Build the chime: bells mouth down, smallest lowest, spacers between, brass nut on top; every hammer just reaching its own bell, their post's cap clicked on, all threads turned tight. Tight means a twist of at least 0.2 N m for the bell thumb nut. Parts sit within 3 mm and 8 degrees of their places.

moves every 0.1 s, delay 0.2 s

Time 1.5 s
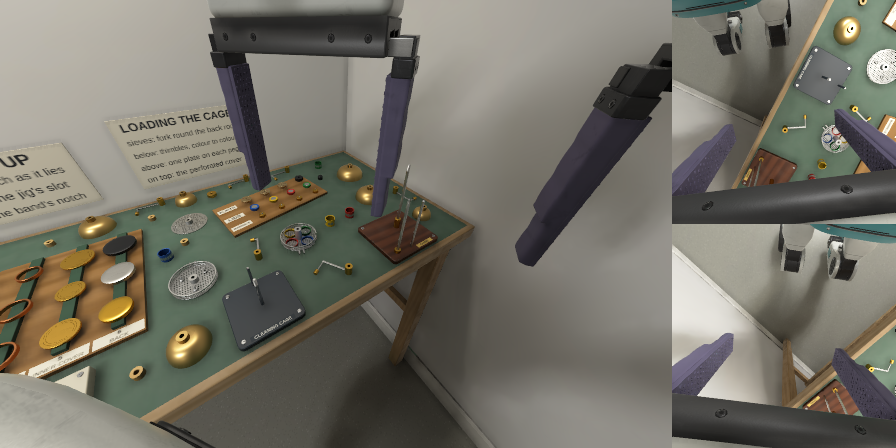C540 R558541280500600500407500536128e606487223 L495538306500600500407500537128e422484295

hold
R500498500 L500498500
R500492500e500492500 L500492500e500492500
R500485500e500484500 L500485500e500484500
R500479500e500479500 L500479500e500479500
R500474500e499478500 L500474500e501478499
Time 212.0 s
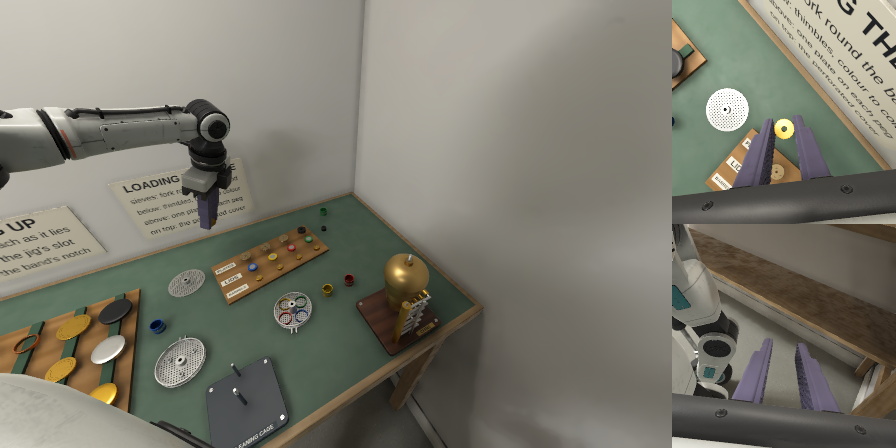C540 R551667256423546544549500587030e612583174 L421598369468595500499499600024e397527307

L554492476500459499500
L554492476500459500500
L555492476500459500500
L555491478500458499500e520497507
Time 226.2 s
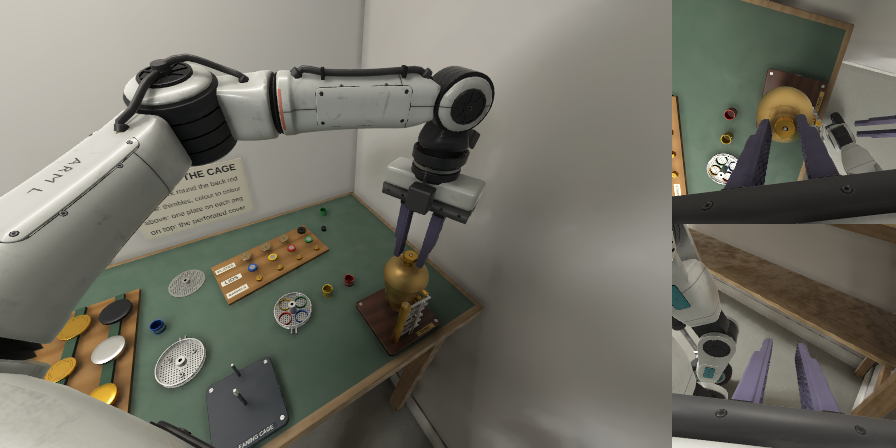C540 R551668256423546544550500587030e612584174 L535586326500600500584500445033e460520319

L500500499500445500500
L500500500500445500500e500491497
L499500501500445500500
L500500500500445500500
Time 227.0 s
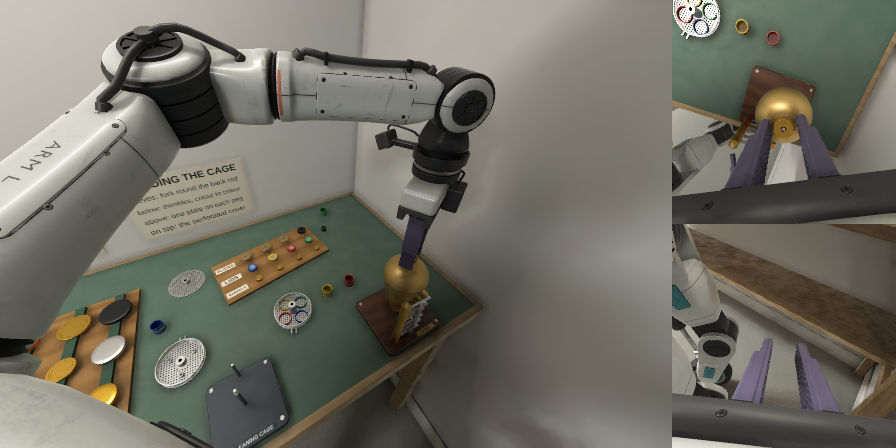C540 R551668256423546544550500587030e612583173 L535585326500600500537500593033e461512316

L500500500500445500500
L500501500500445500500e502490495
L500500500500445500500
L500500500500445500500e503488493
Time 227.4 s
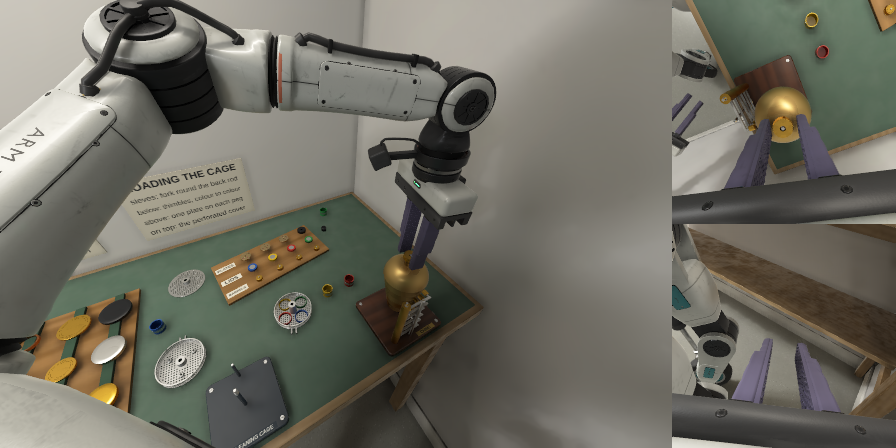C540 R551668256423546544550500587030e612584174 L535586326500600500465500594033e461510314

L500500500500445500500
L500500500500445500500
L500500500500445500500e503489492
L500500500500448500467
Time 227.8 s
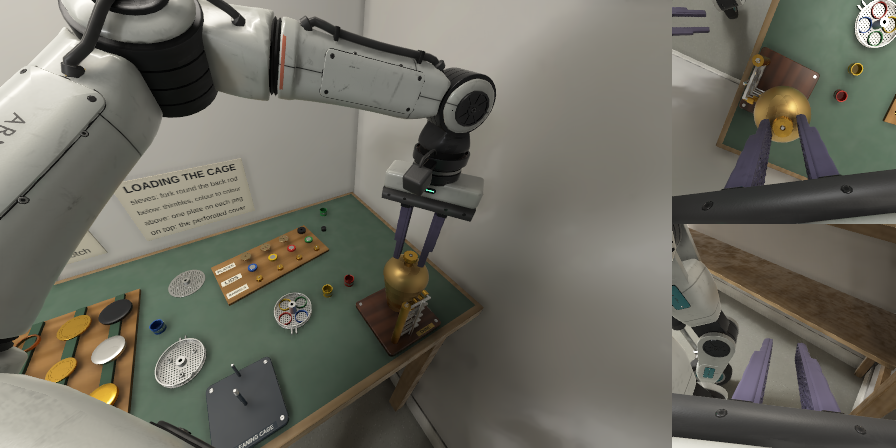C540 R551668256423546544550500587030e612584174 L535586326500600500407500537033e463505311

L500499500500468500500
L500500500500494500500
L499500500500522500500e497503503
L500501500500543500500
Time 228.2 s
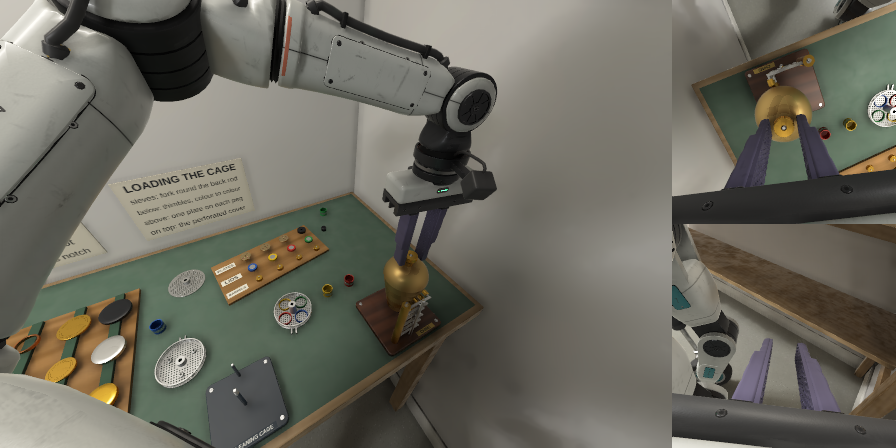C540 R551668256423546544550500587030e612584174 L535585326500600500405499470033e464501309

L499501500500553500500e495510507
L499501500500555500500
L499501500500556500500e496510507
L499500500500556500500
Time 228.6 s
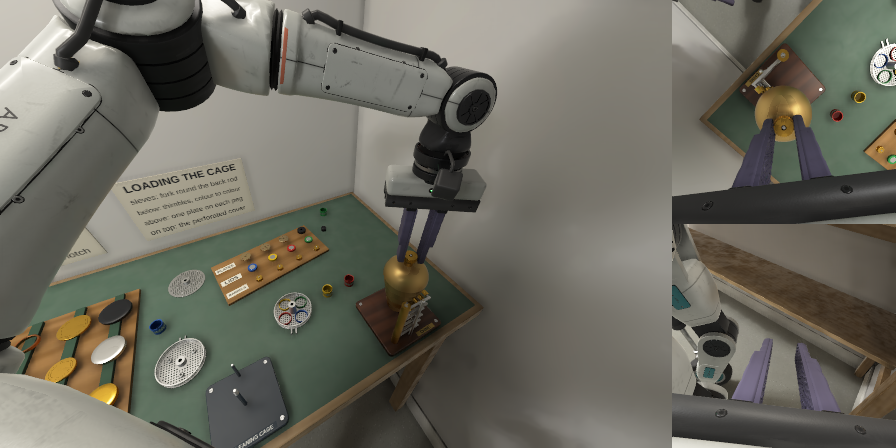C540 R551668256423546544549500587030e612584174 L535585326500600500402500522024e463504311

L499500500500555501500e497510506
L498500500500555501500
L498500501500555501500e498510505
L498500501500555501500
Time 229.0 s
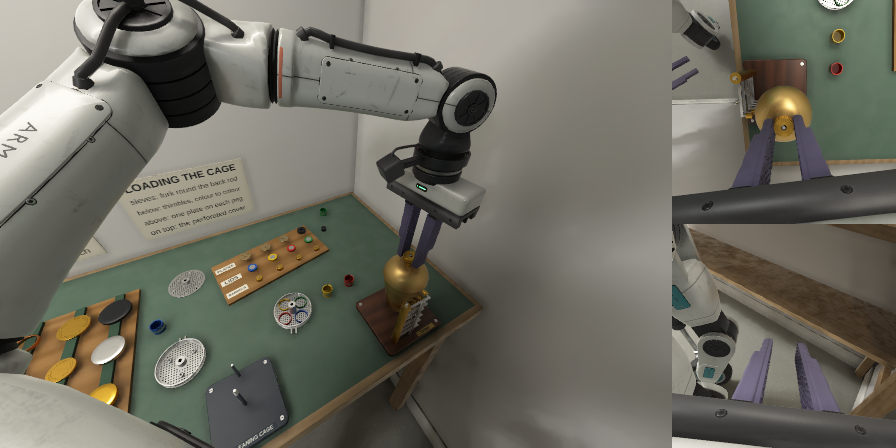C540 R551668256423546544550500587030e612584173 L535586326500600500451500587024e462509314

L498500501500555501500e499508503
L498500501500556500500
L498501501500556500500e498508504
L498501502500555501500
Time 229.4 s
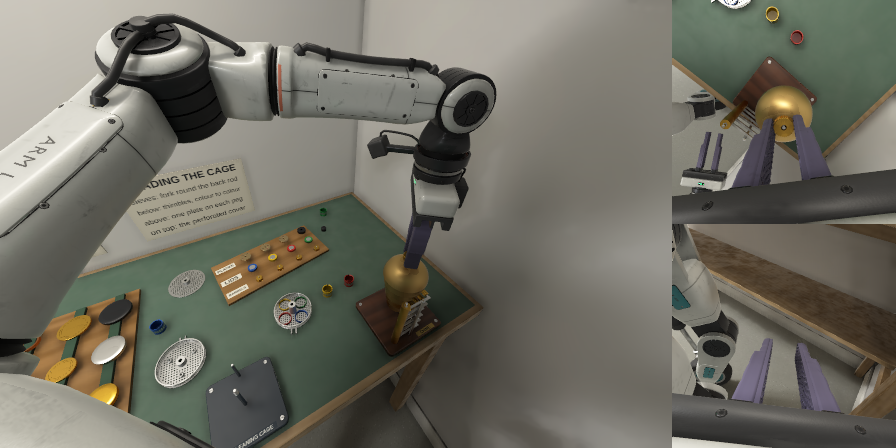C540 R551668256423546544549500587030e612584174 L535586326500600500531500595024e461513316

L499501502500555501500
L499501502500555500500e499507502
L499501502500555500500
L499501502501555500500
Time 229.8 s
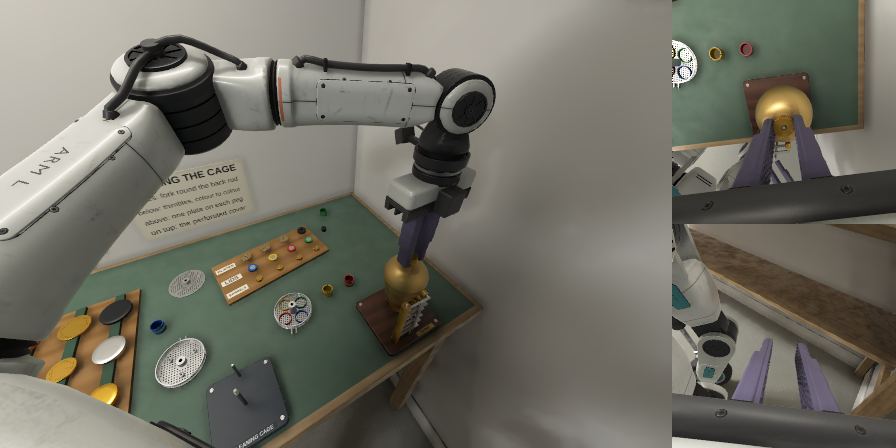C540 R551668256423546544550500587030e612584174 L535586326500600500592500540024e460517318

L499501502501555500500e499505502
L500501502500555500500
L500501502500555500500
L500501502500551500500e500504501
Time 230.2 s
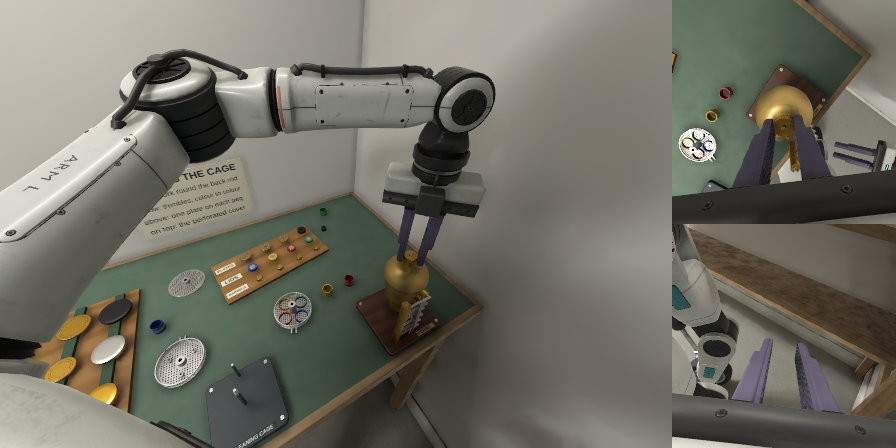C540 R551667256423546544550500587030e612583174 L535586325500600500591500459024e460519318

L500501502500532500500
L501500502500512500500
hold
hold
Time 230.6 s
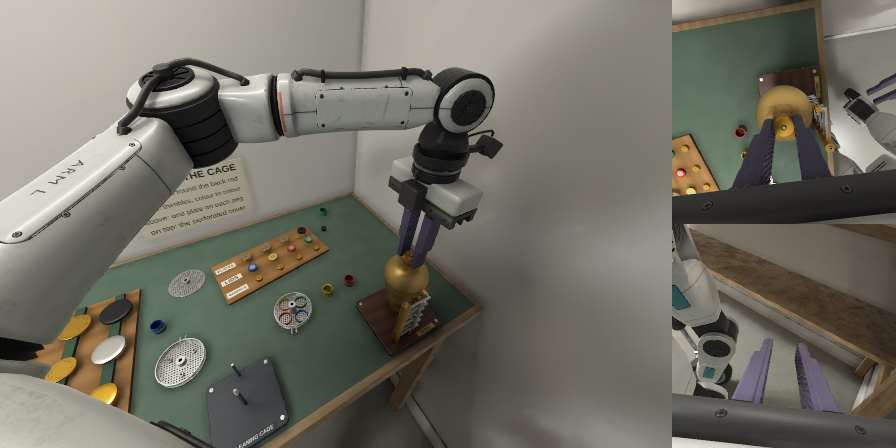C540 R551668256423546544550500587030e612584174 L535586326500600499544500410024e460522319

L501500502501499499510
L501500502501494499509
L501500502500475499500
L501500502500456500500
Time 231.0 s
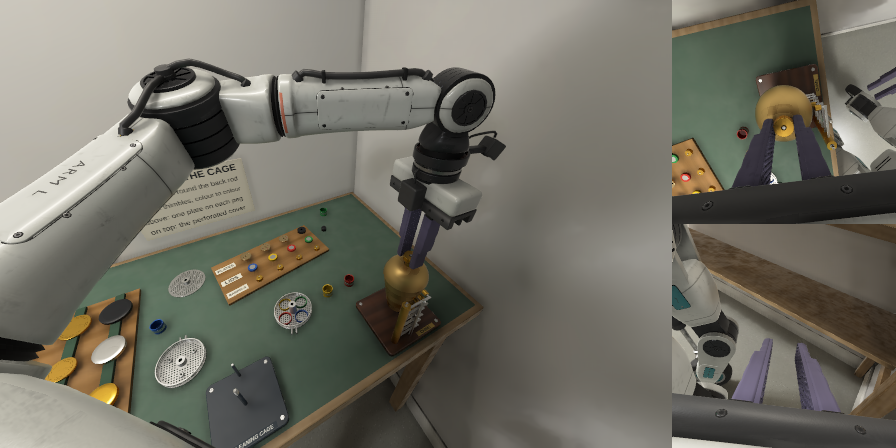C540 R551668256423546544550500587030e612584174 L535586326500600500543500410024e460522319

L501500502501447500500e500493498
L500501499500444500500
L500500499500444500500e499493498
L500500500500445500500
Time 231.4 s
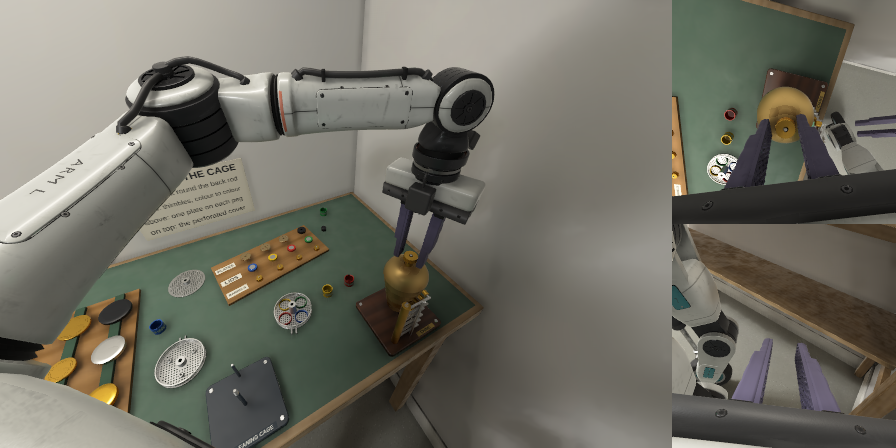C540 R551668255423546544550500587030e612584173 L535586326500600500589500454033e460520318

L500500500500445500500e500491497
L500500500500445500500
L500499500501445500500
L500500500500444500500e501492497
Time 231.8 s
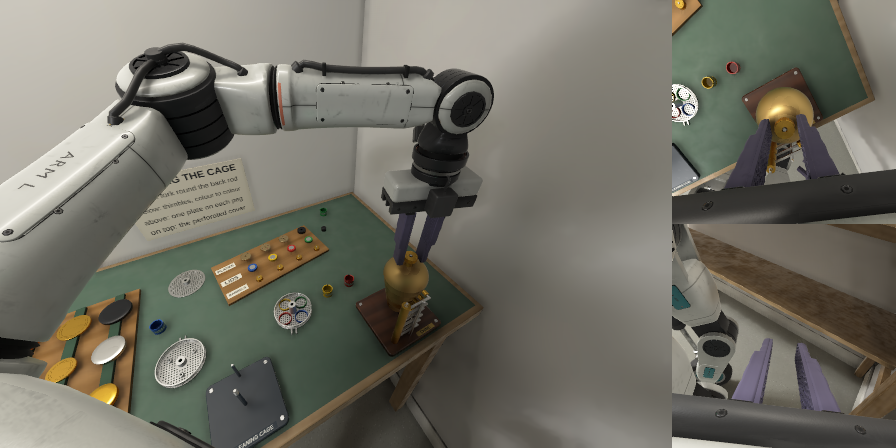C540 R551668256423546544549500587030e612584173 L535586326500600500597500526033e460517318

L500500500500444500500
L500500500500445500500e502488495
L500500500500445500500
L500500500500445500500
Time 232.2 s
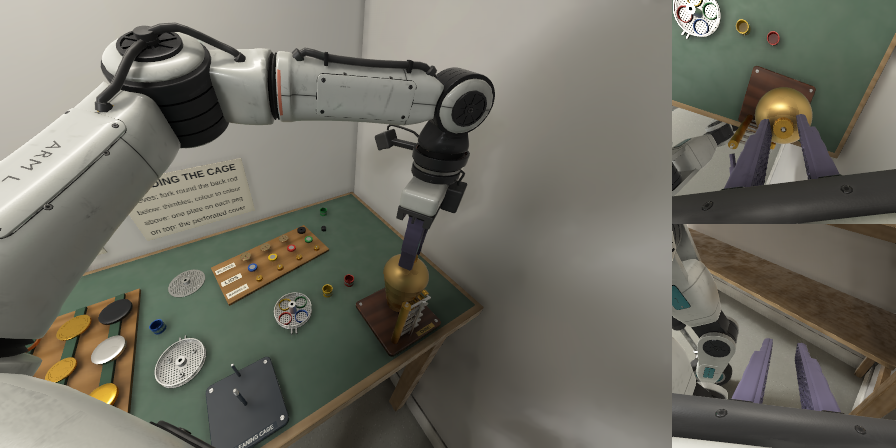C540 R551668256423546544550500587030e612584174 L535586326500600500546500589033e461514316

L500500500500445500500e502492496
L500500500500445500500
L500500500500445500500e502489494
L500500500500444500500
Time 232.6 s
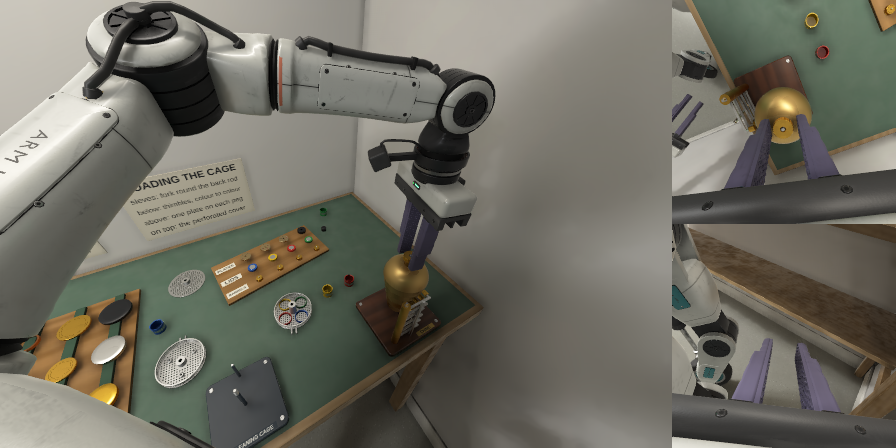C540 R551668255423546544550500587030e612584173 L535586326500600500465500594033e461510314

L500500500500444500500e503489493
L500500500500445500500
L500499500500445500500e503488492
L500500500500449500467
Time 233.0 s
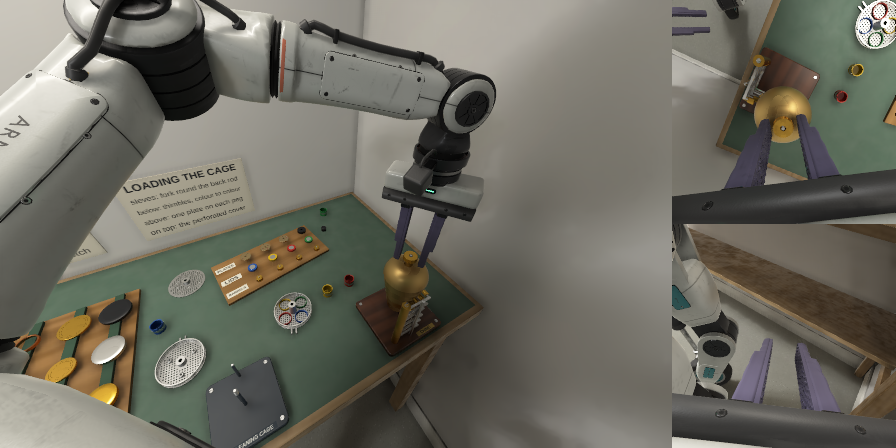C540 R551668256423546544549500587030e612584174 L535586326500600500407500537033e463505312

L500500500500469500500
L500500500500493500500
L500500500500521500500
L500500499500544500500e496508506
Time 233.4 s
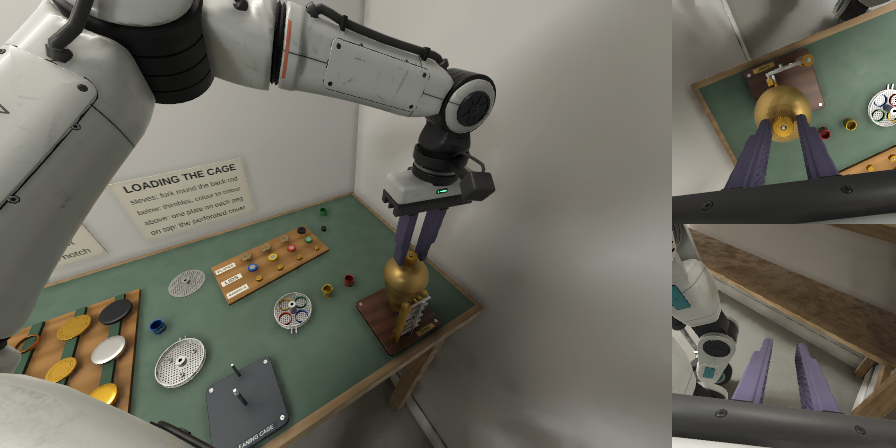C540 R551668256423546544550500587030e612584174 L535586326499600500405499470033e464502309

L500500499500553500500
L499500499500555500500e496510507
L499500499499556500500
L499500499499556500500e497510506
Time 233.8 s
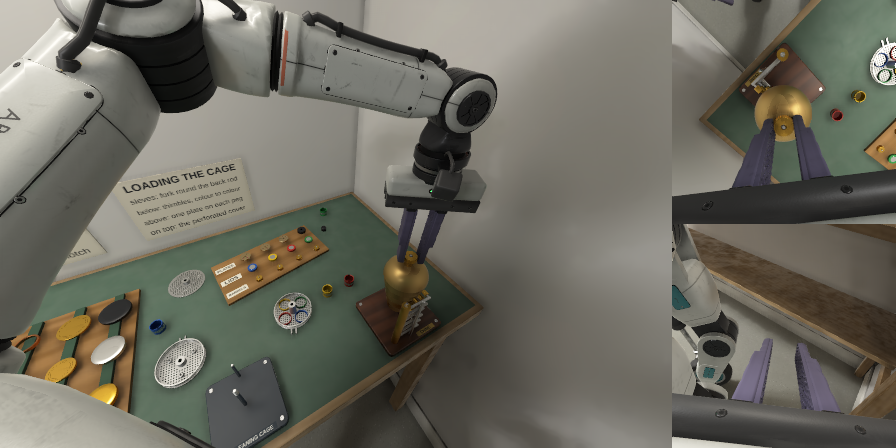C540 R551668255423546544550500587030e612584173 L535586326500600500402500522024e463505311

L498500500500555500500
L498500500500555500500e497509505
L498500500500555501500
L498501500500555501500e499510505
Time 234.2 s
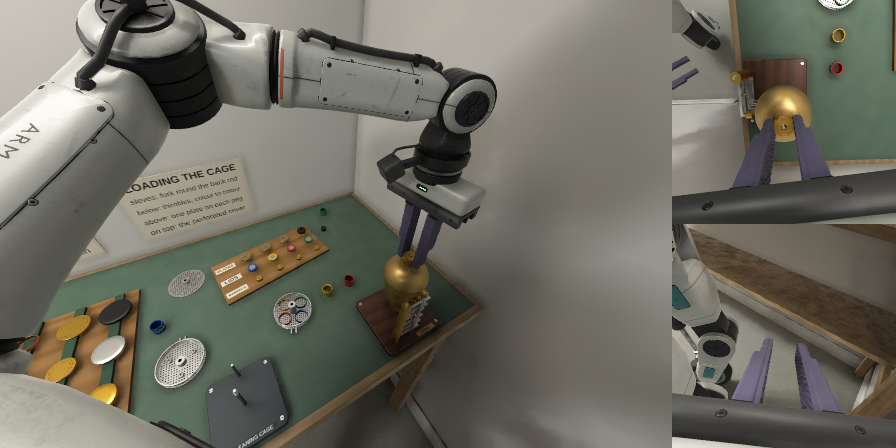C540 R551668256423546544550500587030e612584173 L535586326500600500451500587024e461509314

L497501501500555501500
L497501501500556501500e499507503
L498501502500556501500
L498501502500555501500
